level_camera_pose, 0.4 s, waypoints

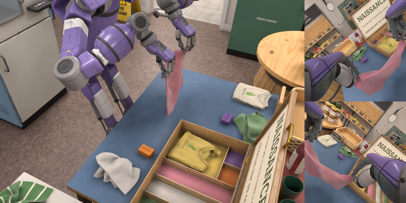R 52 628 882, 0 100 0, 94 0 -35, 0, tips 16 49 121, 22 59 126, 4 44 121, -13 48 122. L 140 626 1055, 0 100 0, -82 0 57, 0, tips 15 -44 122, 22 -59 125, 3 -58 125, -13 -52 122. Base. Camera 1699, 0 66 75, 100 0 0
R513657470500600500594500465000t500500500i500500500m500500500r500500500 L535656514500600500418500557000t500500500i500500500m500500500r500500500 B500500500

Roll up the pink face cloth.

R524655479500600500594500467000t505531480i497470486m500497498 L546655523500600500418500557000t507465478i498526488m501513494
